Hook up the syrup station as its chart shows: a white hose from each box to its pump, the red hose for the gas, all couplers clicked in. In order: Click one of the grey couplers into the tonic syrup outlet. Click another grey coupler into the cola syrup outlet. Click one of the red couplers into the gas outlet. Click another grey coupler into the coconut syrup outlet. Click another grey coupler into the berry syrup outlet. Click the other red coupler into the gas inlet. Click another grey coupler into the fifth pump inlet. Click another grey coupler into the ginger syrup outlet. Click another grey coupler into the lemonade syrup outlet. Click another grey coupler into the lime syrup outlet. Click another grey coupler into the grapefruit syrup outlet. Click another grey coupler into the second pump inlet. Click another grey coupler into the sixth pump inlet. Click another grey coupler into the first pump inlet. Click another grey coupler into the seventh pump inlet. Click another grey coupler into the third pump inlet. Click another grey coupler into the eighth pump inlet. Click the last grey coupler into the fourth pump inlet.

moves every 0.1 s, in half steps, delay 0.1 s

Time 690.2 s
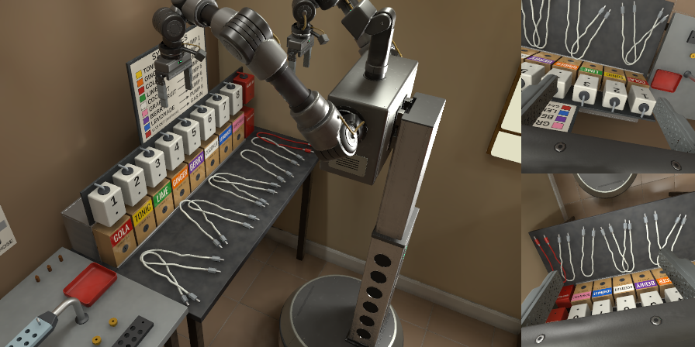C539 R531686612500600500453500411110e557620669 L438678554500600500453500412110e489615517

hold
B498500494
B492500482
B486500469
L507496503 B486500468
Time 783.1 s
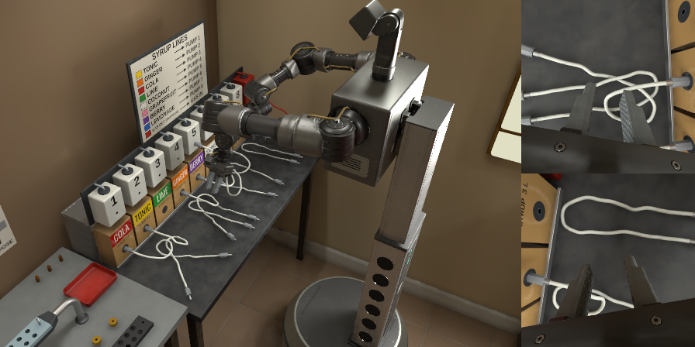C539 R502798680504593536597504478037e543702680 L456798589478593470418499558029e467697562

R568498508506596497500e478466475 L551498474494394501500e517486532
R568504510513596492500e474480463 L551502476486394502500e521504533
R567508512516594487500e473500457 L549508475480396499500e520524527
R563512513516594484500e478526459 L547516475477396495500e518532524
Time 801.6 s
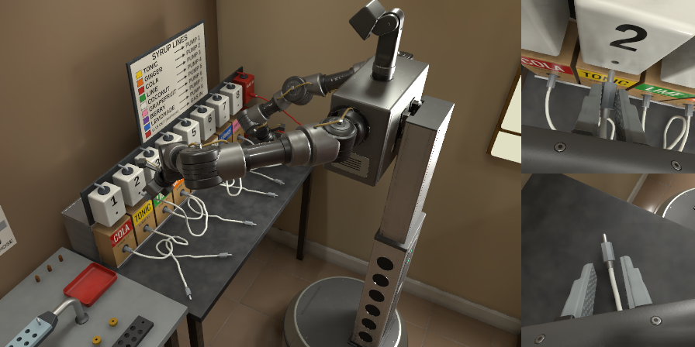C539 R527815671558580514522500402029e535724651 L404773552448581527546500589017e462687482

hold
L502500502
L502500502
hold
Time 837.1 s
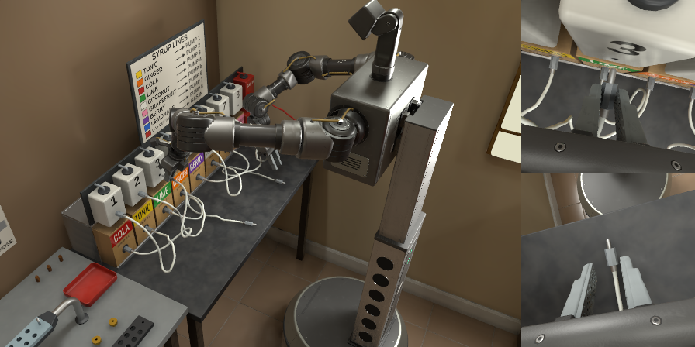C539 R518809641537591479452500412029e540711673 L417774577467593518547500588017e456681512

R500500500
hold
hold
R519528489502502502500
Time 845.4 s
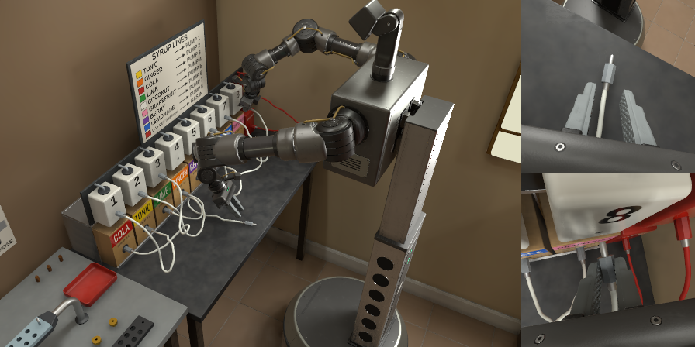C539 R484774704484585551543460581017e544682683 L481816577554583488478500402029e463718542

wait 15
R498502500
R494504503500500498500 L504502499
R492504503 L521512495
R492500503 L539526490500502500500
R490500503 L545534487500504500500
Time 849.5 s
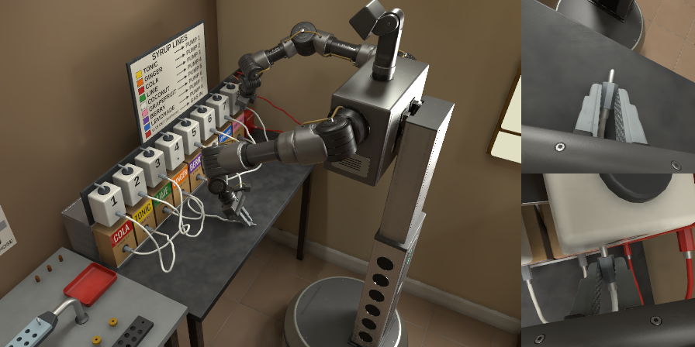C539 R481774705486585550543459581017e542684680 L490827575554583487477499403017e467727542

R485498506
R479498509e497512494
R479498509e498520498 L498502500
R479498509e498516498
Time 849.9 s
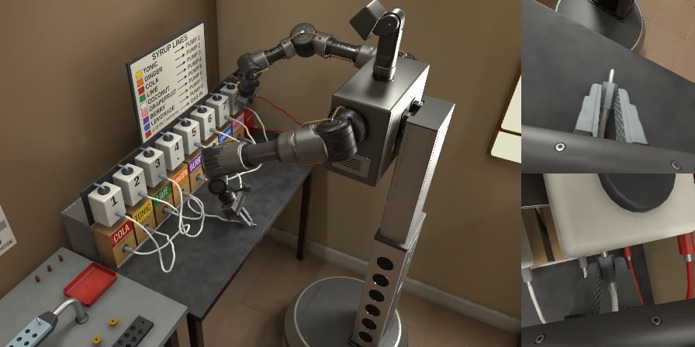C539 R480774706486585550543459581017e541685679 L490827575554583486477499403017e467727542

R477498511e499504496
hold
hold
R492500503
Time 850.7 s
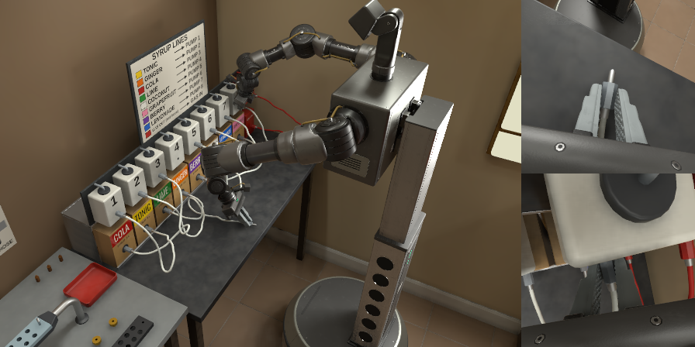C539 R478774707485585551543459581017e541686680 L490827575555583486477499403017e467727542

hold
R504500497500500500514 L500502500
R504500497500500500512
hold
R502498498
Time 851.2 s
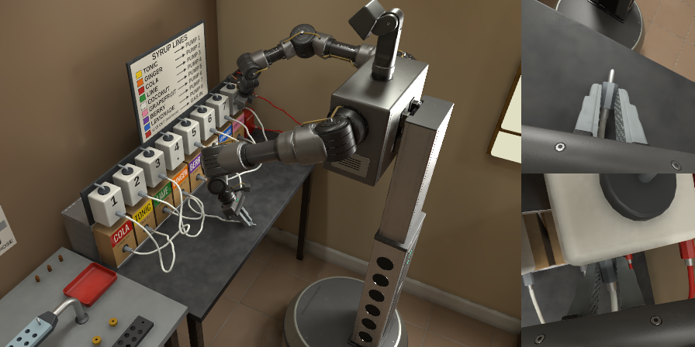C539 R479774706485585551543459581028e542686680 L490827575554583486477499403017e467727542

R500498498 L502490498
R500496498 L506466497
R501494496 L507432495502510500500
R503490493 L509398495502526500500e471428496
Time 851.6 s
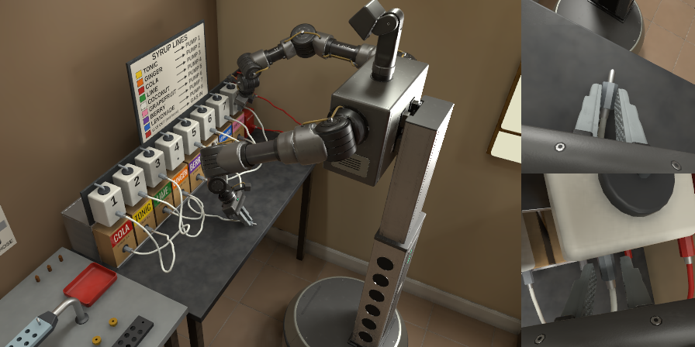C539 R479774706485585551543459581029e542686680 L490824575554583486477499403017e464723539

R505488493 L505388493500548502500
R505488493 L500398498501568504500
R507488493 L494418501503582506500e506406582
R507486491 L486428504505588507500e513406589
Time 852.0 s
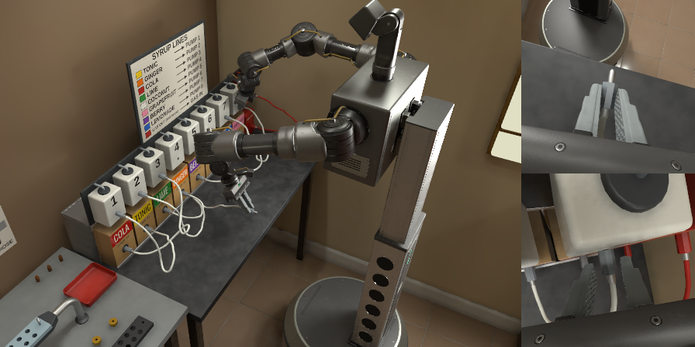C539 R480772704485585551543459581029e542684681 L491805574545585472447500415017e462707547

R508482489 L480434503509588509500e515406573
R510480486 L478440503511586508500
R512476484 L473442506513586506500
R513476482 L469446509513586506500
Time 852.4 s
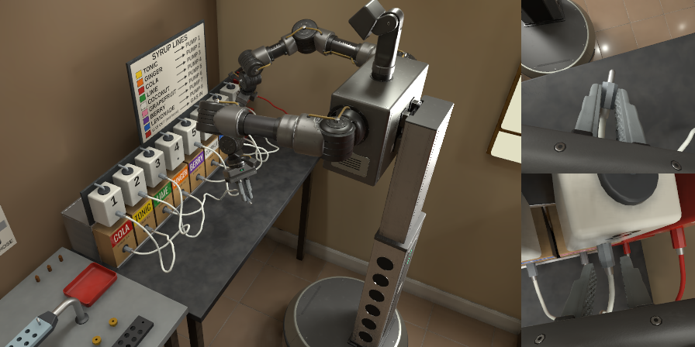C539 R481769703485585551543459581029e543681682 L487793574520589458410500457017e464691558

R516476484 L462450514513586504500
R518478483 L458454514510586501500e515434520
R518474483 L452458519506588499500
R517474481e506464499 L450464519504588499500
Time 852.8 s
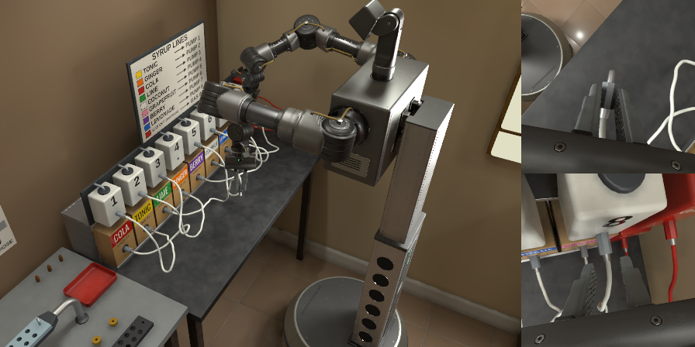C539 R484764699485585551543459581029e545677683 L480784577495592461401500513017e467679562

R519476481e503462495 L449468522500586500500
R519476481e506464497 L447474522496586503500
R519478481e508472501 L445478522495586507500
R520478485e508472501 L443480525493586509500
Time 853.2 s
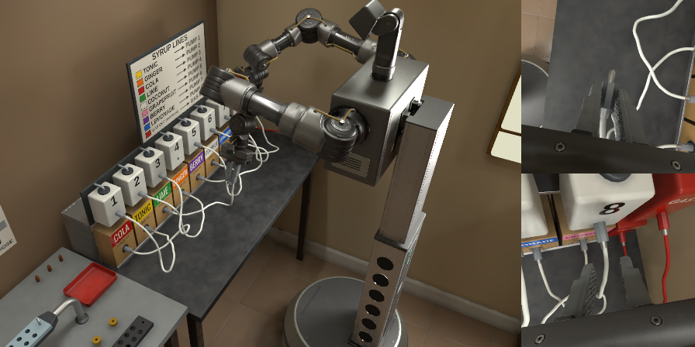C539 R488760696485585551543459581029e546671683 L470778581475592469423500564017e470671564

R518480485e506470497 L444482529494588511500e499486492
R518480485e505470495 L446484530494588513500e494488485
R516482484e505474495 L446488528496586515500e483494470
R514484484e506480497 L444492529498586514500e470506446
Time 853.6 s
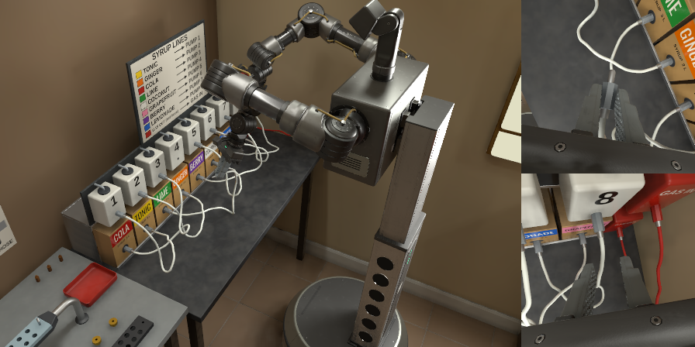C539 R491756693485585551543460581029e547665682 L459775586455588485470500595017e469668562

R512486488e504482497 L442494533500586512500e450526406
R511488490e503480495 L437496538501586510500e439540372
R509488491e503478493 L424498544503578506500e443548359
R509492491e501478492 L406498550505560503500e462548378
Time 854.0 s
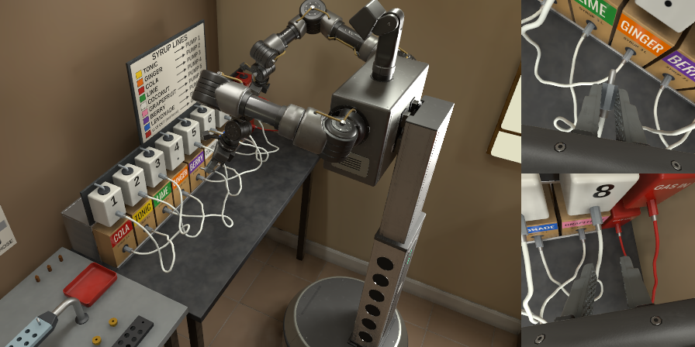C539 R494753691485585551543460581029e547662682 L448774593448584512525501597017e460674543

R507492493e503482493 L405498552504540501500
R508494497e501488496 L422498544
L452498531
L478498515
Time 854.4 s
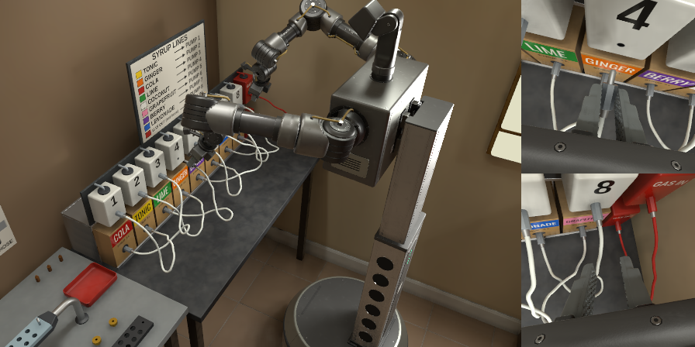C539 R495752689485585551543459581029e548659681 L433774600451584525546501589017e457679534

hold
hold
hold
hold
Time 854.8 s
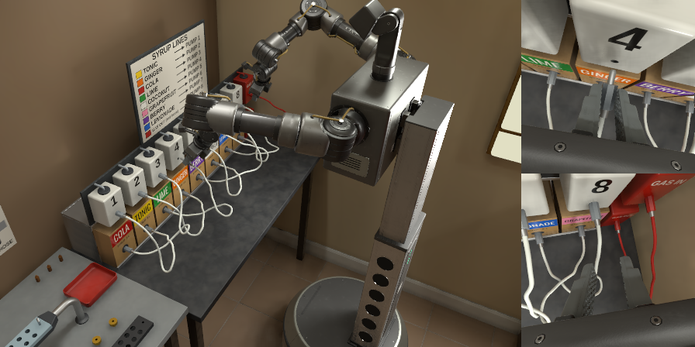C539 R495752690485585551543459581029e548659681 L431774602451583526546500589017e457679534

hold
R502500502 L503500504
hold
hold
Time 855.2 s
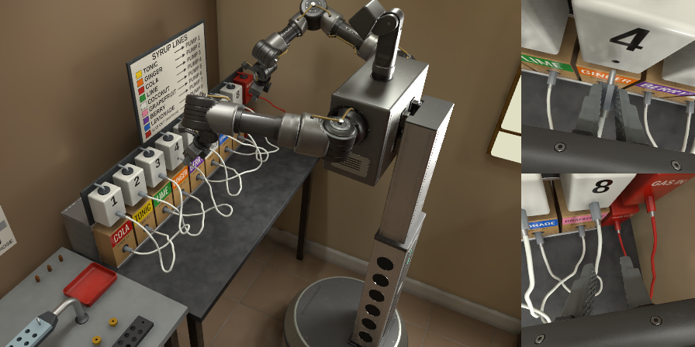C539 R495752690485585551543459581029e548659681 L431774602451583526546500589017e457679534

hold
hold
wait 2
L502498500
hold
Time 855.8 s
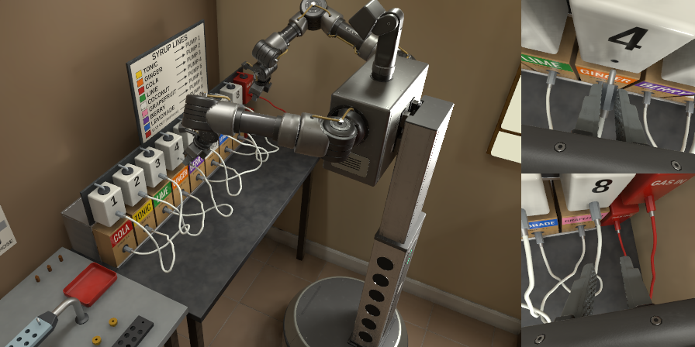C539 R495752690485585551543459581029e548659681 L431774602451583526546500589017e457679534

hold
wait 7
L496502503489502481500
L492502503481502464500
L495498505483500466500
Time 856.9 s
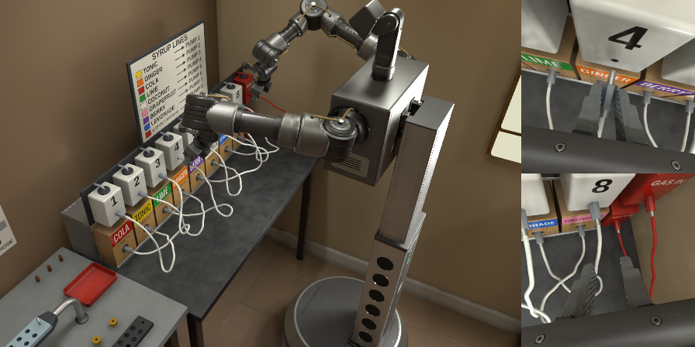C539 R495752690485585551543459581029e548659681 L430774602457587523547500588017e458678536

L500498502491500483500
hold
hold
hold
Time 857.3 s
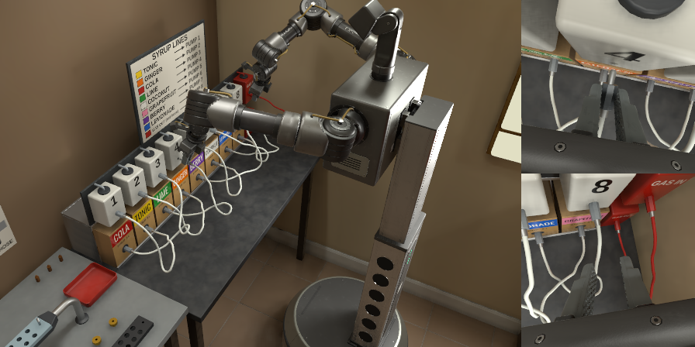C539 R495752690485585551543459581029e548659681 L430774603467593518547500588017e458678538

hold
R500500502
hold
hold
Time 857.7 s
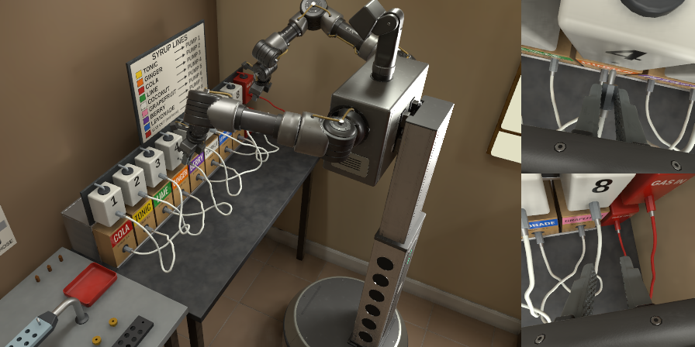C539 R495752690485585551543459581029e548659681 L430774603467593518547500588017e458678538

hold
hold
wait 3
L496498501
L492496503500498498500
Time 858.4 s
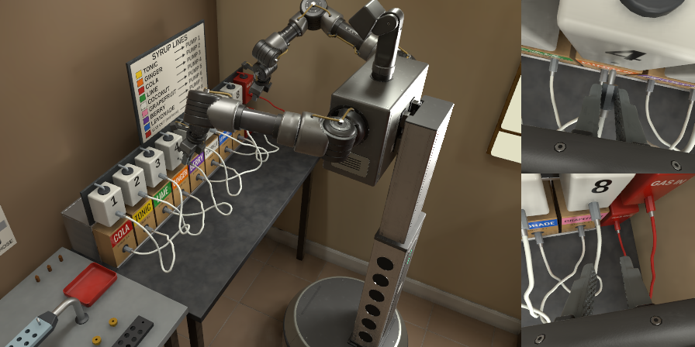C539 R495752690485585551543459581029e548659681 L430774603467593518547500588017e458678538

L491496505
L489496506
L487498506
L487498506
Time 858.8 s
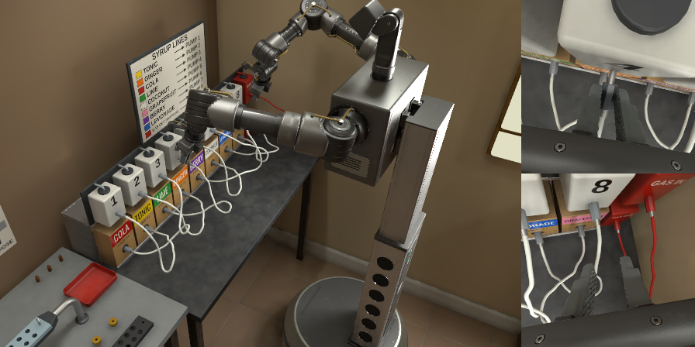C539 R495752690485585551543459581029e548659681 L428773604467593517546500589017e458678539

L489496506
hold
hold
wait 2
L491494505
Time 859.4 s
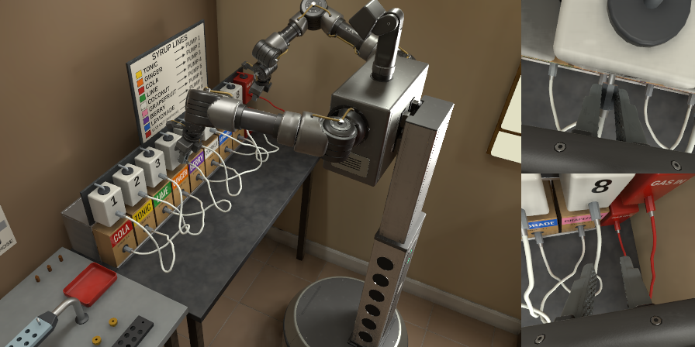C539 R495752690485585551543459581029e548659681 L427774604468593517547500588017e459679540

L485494508
L481496509
L481496509
L479496509
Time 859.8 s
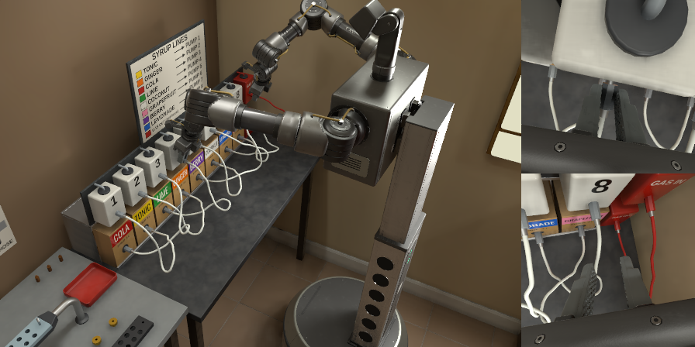C539 R495752690485585551543459581029e548659681 L426773605469593517547500588017e459679541

L479496511
hold
hold
L494498501
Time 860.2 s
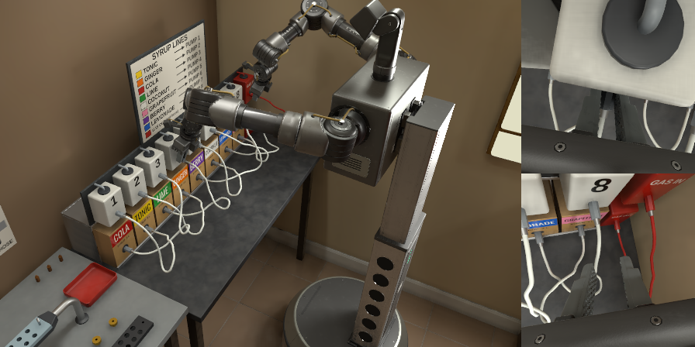C539 R496751690485585551543459581029e548659681 L425773605469594516547500588017e459679542

L504496497
L506496497
hold
hold
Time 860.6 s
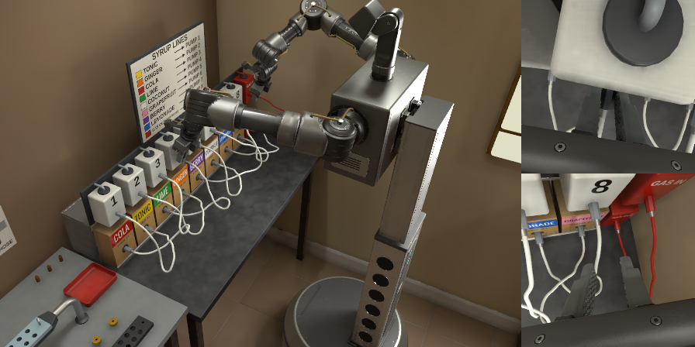C539 R495752690485585551543459581029e548659681 L425773605467593517546500589017e459679541

hold
L504498497500500500515
L504498497500500500512
hold
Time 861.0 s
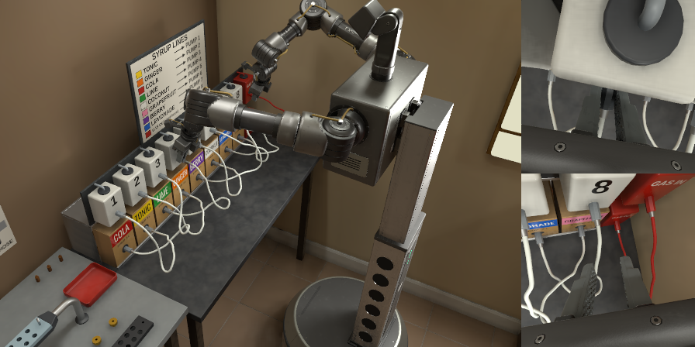C539 R495752690485585551543459581029e548659681 L425773605467593518546500589018e459679540

hold
R503500495 L508490497
R510500488 L515476492
R523498478496500503500 L533454479
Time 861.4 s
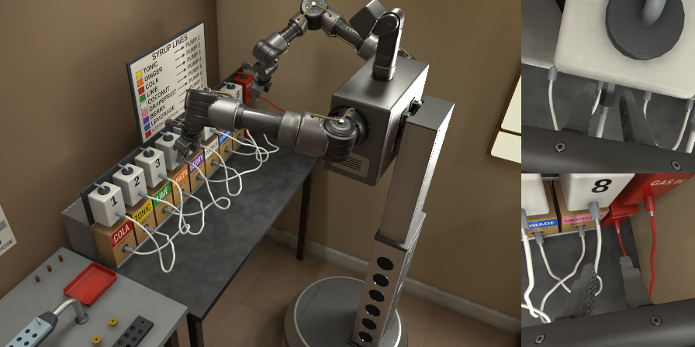C539 R495752690485585551543459581029e548659681 L426773605467593517546500589029e459678540

R537494466494500503500 L555436464
R550492452491500505500e522472511 L577424448e502434447
R558494441487500508500e523460503 L592424438
R563496436483500509500e527460508 L597434431
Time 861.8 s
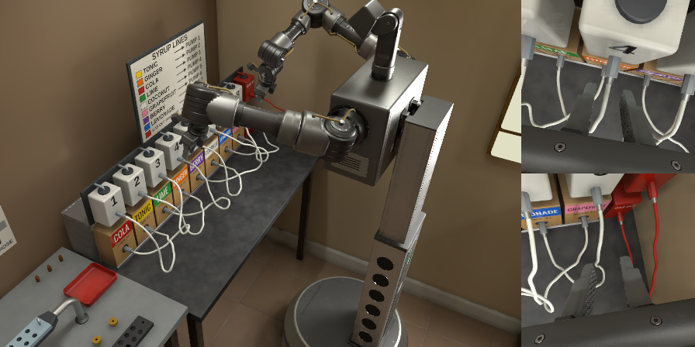C539 R501751684483586548543463582029e550656682 L434762599467593518546500589029e458670533

R567498433481500509500 L603444428
R564498438483500507500 L603454428
R557498447487500506500 L603466430498500498500
R544498457490500503500 L592478438e512462484
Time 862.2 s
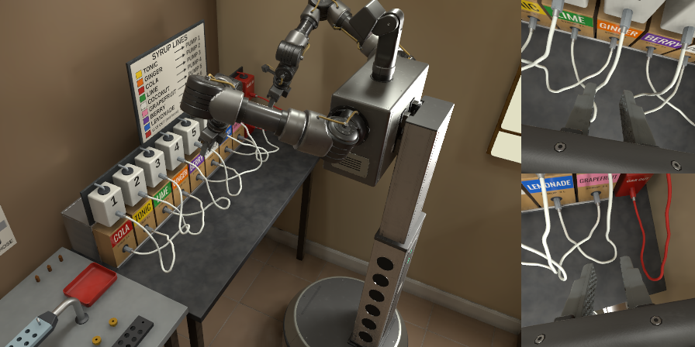C539 R515751671477590538545476586029e556650685 L455750585466592518546500589029e460658521

R532500467 L571488449e512470496
R519502479 L546496467
R508502489498500500500 L522500483
hold
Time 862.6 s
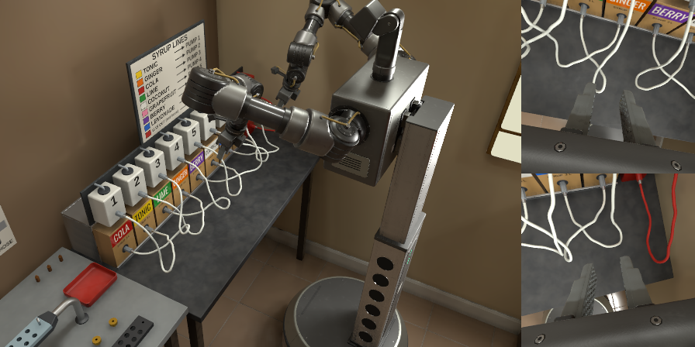C539 R520750665476591535546479586029e555649684 L467748577466593518547500588029e462654521

R500500500
hold
hold
hold
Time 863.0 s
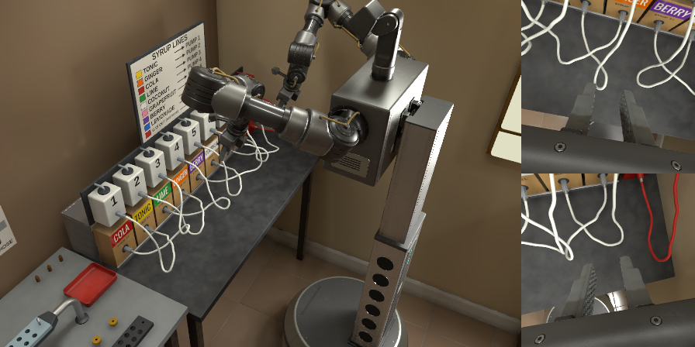C539 R520751665476591534546480587029e556649684 L468748576467593517546500589029e462653521

R500500498
R500500498
R500500498 L502500500
hold
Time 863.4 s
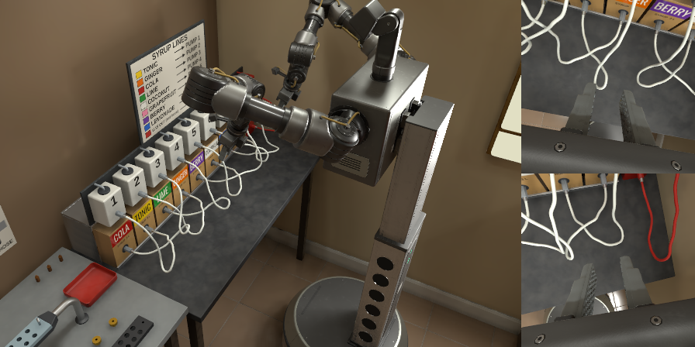C539 R520750665476591534546480587029e555649684 L468748576467593517546500589029e462653521

hold
L500500500
hold
hold
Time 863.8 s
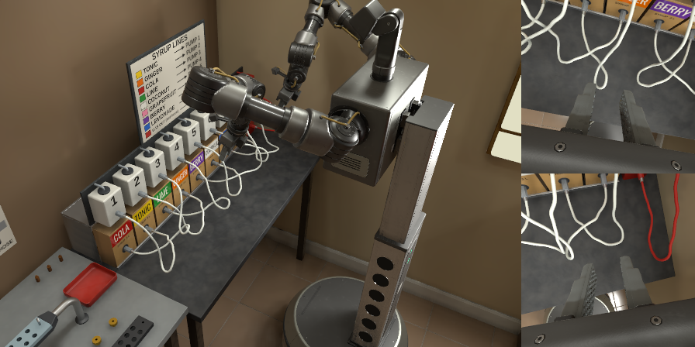C539 R520750665476591534546480587029e555649684 L468748576467593517546500589029e462653521

hold
hold
hold
hold
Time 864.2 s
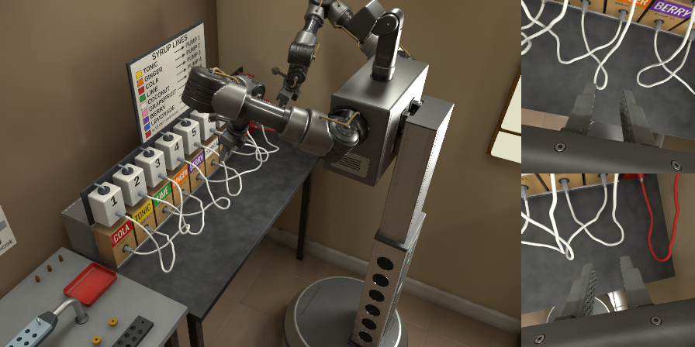C539 R520750665476591534546480587029e555649684 L468748576467593517546500589029e462653521

hold
hold
hold
hold
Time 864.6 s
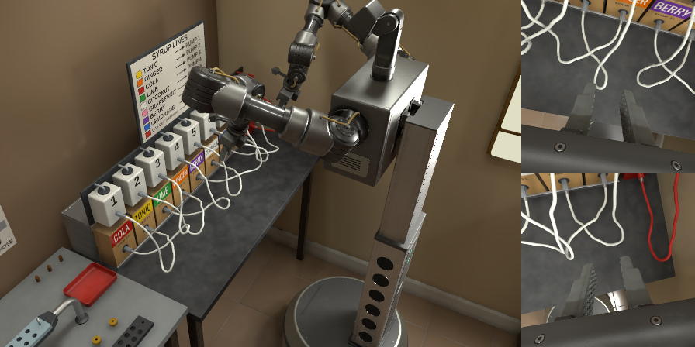C539 R520750665476591534546480587029e555649684 L468748576467593517546500589029e462653521

done
